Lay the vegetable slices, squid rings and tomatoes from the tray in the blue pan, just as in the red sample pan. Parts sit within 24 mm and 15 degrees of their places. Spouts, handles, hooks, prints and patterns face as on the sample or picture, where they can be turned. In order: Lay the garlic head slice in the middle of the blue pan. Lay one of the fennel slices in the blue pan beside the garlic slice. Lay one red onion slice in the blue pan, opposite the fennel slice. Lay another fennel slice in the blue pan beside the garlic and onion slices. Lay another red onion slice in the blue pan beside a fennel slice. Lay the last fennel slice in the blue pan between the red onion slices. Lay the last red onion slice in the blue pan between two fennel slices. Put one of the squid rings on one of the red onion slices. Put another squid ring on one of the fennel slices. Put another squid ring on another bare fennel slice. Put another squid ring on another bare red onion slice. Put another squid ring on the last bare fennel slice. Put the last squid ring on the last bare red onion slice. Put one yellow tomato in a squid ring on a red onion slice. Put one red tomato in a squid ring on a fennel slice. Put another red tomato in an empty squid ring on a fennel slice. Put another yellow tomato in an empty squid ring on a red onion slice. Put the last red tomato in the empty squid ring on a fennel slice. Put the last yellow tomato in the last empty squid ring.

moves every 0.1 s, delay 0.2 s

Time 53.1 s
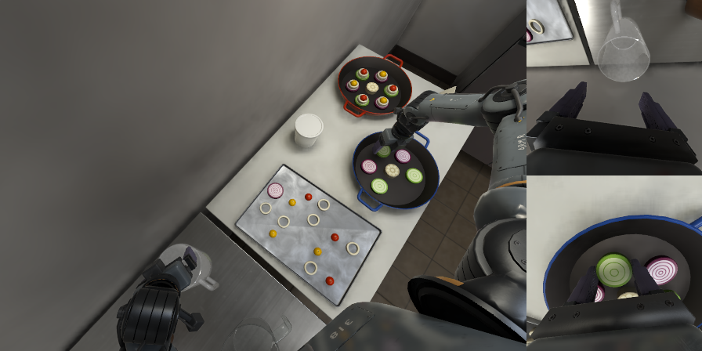C569 R621719360500600500599500511060e613590312 L444653249476591534418500442094e490648165 E465569

hold
R500501500
hold
hold
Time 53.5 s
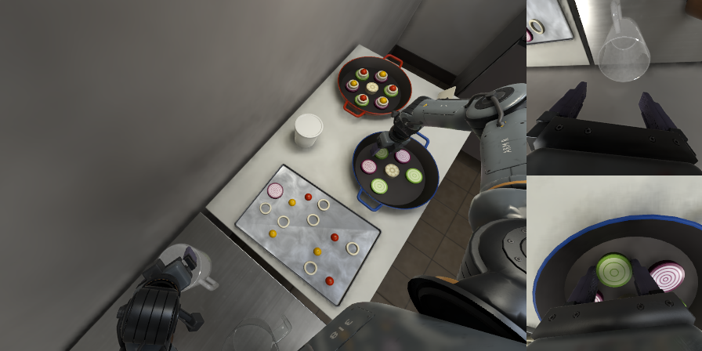C569 R621721360499600500599501511060e611592312 L444653249476591534418500442094e490648165 E465569

hold
hold
hold
R499488500
R496475498500499499500
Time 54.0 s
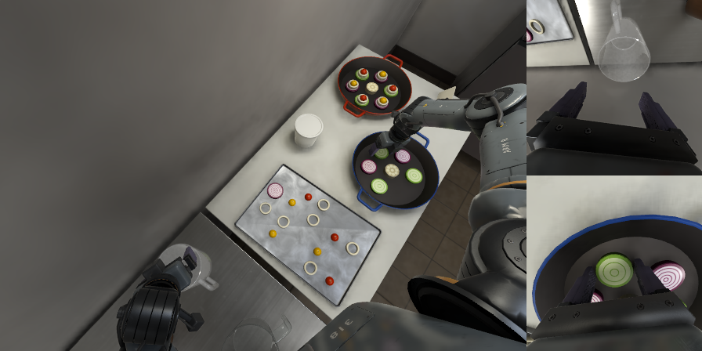C569 R621722360499600500599501511070e611592312 L444653249476591534418500442094e490648165 E465569

R484469494500498499500
R469472488500497500500
R458481484500496500500
R454490482499496500500
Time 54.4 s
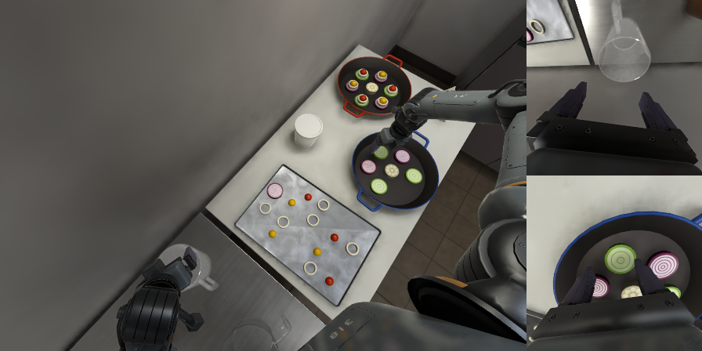C569 R613710358500600501599500514070e619581310 L444653249476591534418500442094e490648165 E465569

R451497482499496501500
R452500482500496500500
R452500481500496500500
R451500482500496501500e485502511
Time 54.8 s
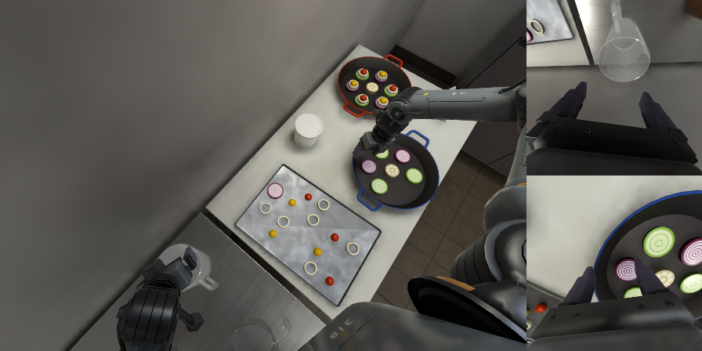C569 R593707349500600501598499520070e619580310 L444653249476591534418500442094e490648165 E465569

R452501482499496500500
R451500482499496500500
R452500481500496500500
R452500481500496500500
